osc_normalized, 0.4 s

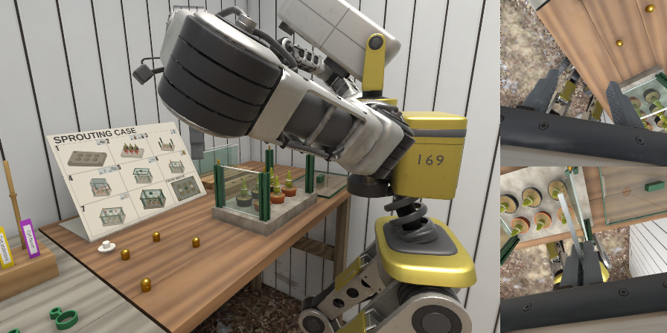R 269 -233 1090, -14 5 -99, -33 -94 0, 3. L 350 240 1061, 0 0 -100, 44 -90 0, 64. Base. Camera 93 696 1156, 31 -92 -25, -95 -32 -2

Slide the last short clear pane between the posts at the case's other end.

[0.000, 0.001, -0.051, -0.007, 0.001, -0.001, 0.99, 0.000, 0.000, 0.000, 0.000, 0.000, 0.000, -0.17, 0.000, 0.000, 0.000]
